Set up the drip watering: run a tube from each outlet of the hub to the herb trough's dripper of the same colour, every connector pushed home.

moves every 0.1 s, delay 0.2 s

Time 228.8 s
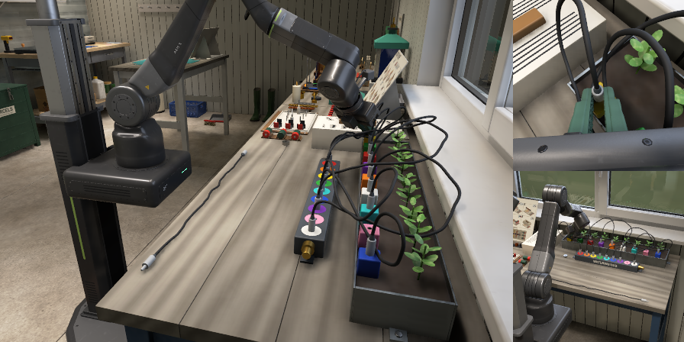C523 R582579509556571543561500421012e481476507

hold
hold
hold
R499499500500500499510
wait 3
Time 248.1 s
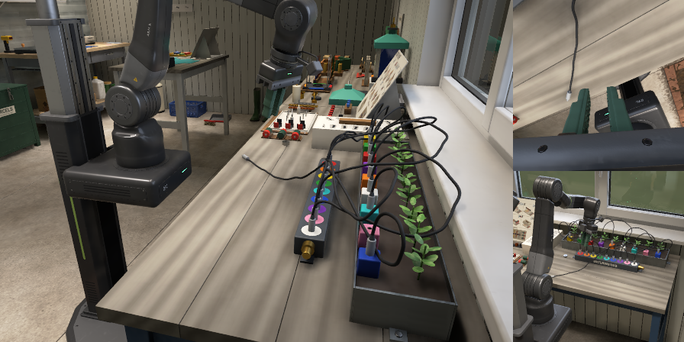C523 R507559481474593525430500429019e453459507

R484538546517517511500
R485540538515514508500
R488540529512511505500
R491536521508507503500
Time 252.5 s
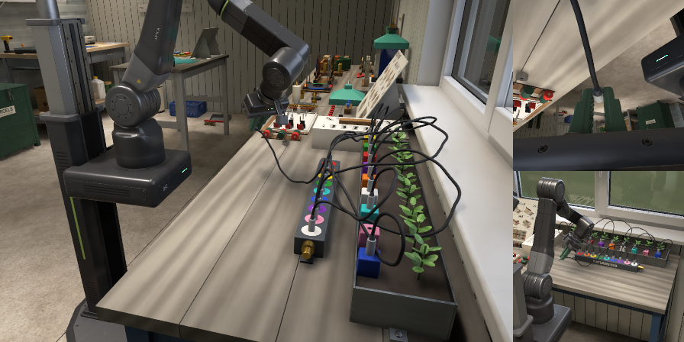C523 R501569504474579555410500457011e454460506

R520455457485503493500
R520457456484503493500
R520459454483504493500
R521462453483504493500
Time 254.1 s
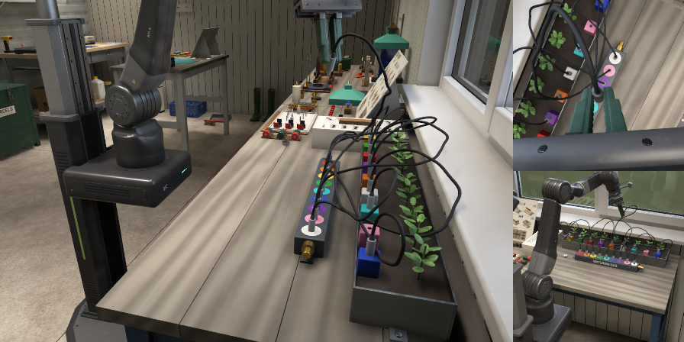C523 R535520418509591461402500478011e458463496

R518530451485503497500
R515541457487503497500
R511551468488502497500
R507557477490501498500
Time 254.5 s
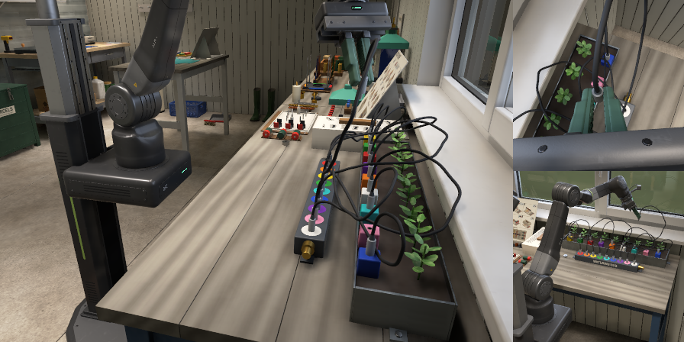C523 R543529395510580440401500483011e468472487

R504561486493501499500
R502561492496500499500
R501554497
R499545500
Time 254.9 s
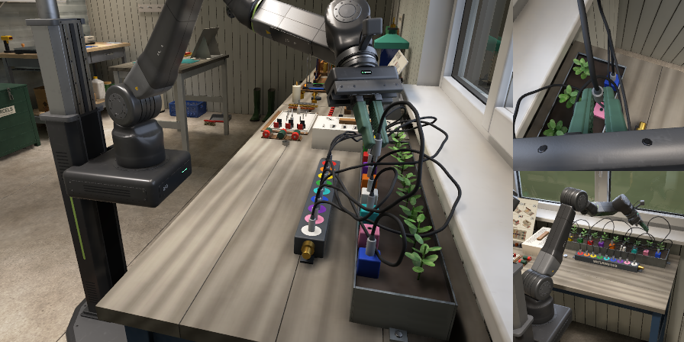C523 R546553386510571431401500486011e475480481

R499535501500500500500
R499526501
R499514501
R499504501
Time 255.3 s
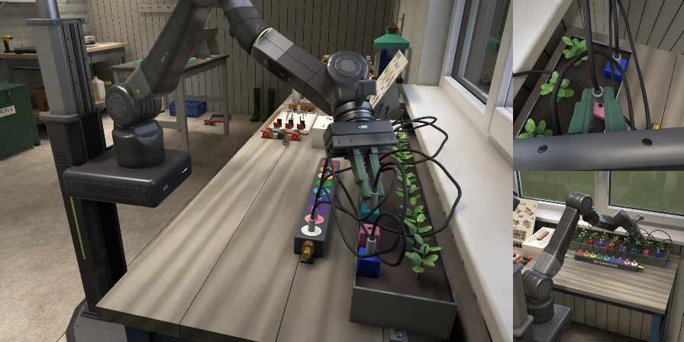C523 R546571385511571430401500485011e479485477

hold
R499499501
hold
hold
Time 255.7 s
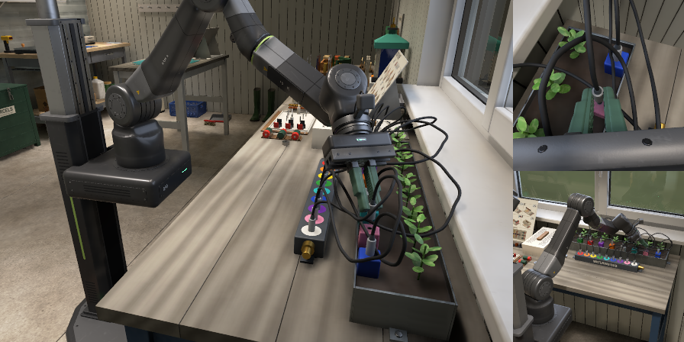C523 R546573385511571430401500485011e480486476

hold
R499498502
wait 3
R500501501
R500504501
R500506501
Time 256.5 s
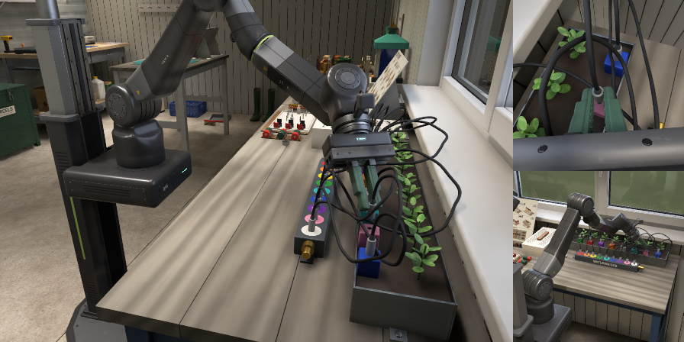C523 R546573385511571430401500485011e480486476

R499507501
R499508501
R499510501
R499513501
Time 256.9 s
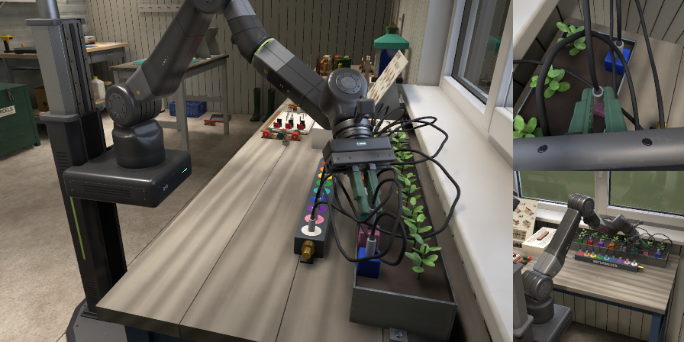C523 R546576385511571430401500485011e481487476

R499515501
R499519500
R499523500
R499520500
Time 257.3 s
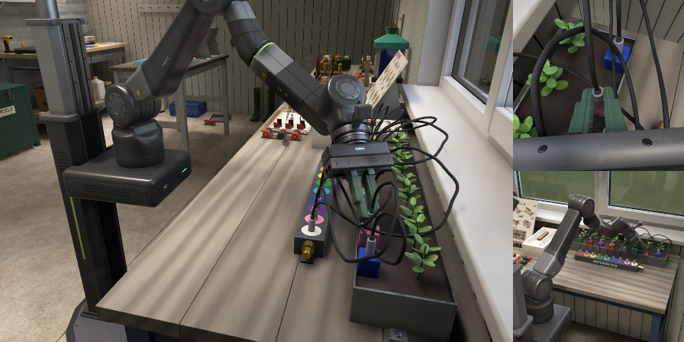C523 R546578385511569428401500485011e482489475

R499518501
R499513501
R499506501
R499501501
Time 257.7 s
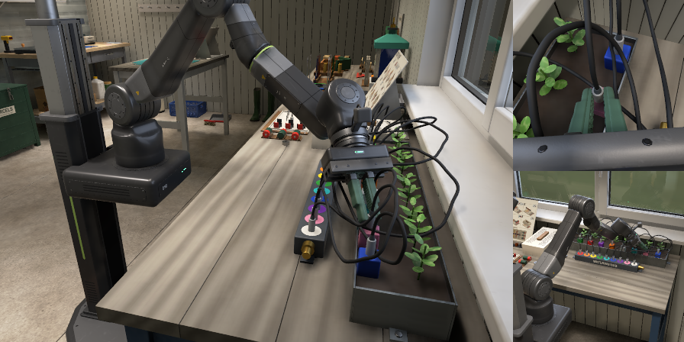C523 R546579385511568427401500485011e482489475

R499497501
R499496501
hold
hold
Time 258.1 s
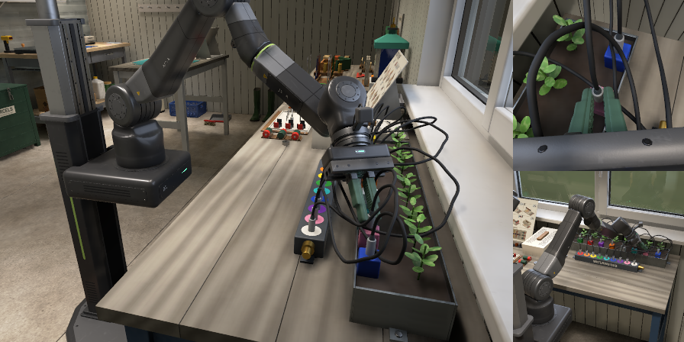C523 R546579385510571430401500485011e481488475

R499496501500500500510
R499496501499500500508
hold
hold
